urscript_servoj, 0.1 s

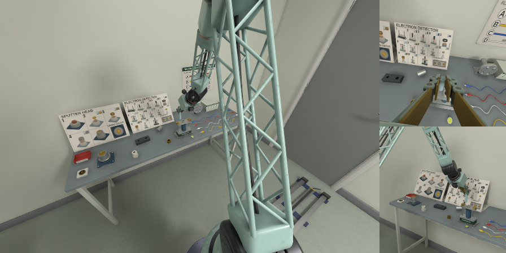R joints 19 32 120 134 21 30, 876 -202 257, 71 3 -71, 3 -100 -1, 16. Torso joints 153. Base. Camera 55 168 776, 70 -39 -61, -49 -87 0
servoj([0.3341, 0.5558, 2.0921, 2.3301, 0.3617, 0.5265])
rq_move(231)
set_torso([0.153])
set_base([0.000, 0.000, 0.0000])

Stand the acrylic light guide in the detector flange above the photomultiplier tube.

servoj([0.3596, 0.5679, 2.0977, 2.3900, 0.3731, 0.4579])
rq_move(255)
set_base([0.000, 0.000, 0.0001])
